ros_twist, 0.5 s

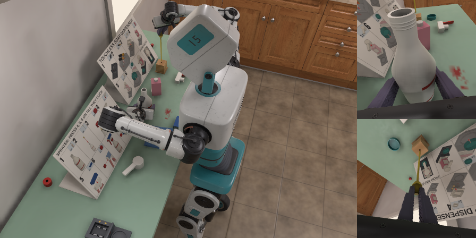R 479 -477 273, 38 -37 -85, 70 71 0, 11. L 420 -140 52, 20 -81 -56, -97 -24 0, 73. Base. Camera -166 994 1457, 22 -61 -76, -93 -37 3

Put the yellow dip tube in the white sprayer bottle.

right_twist: {linear: {x: 0.000, y: 0.001, z: 0.023}, angular: {x: 0.00, y: 0.00, z: 0.00}}
right_gripper: {position: 0.000}
left_twist: {linear: {x: 0.000, y: 0.000, z: 0.000}, angular: {x: 0.00, y: 0.00, z: 0.00}}
left_gripper: {position: 0.063}
cmd_vel: {linear: {x: 0.000, y: 0.000}, angular: {z: 0.000}}
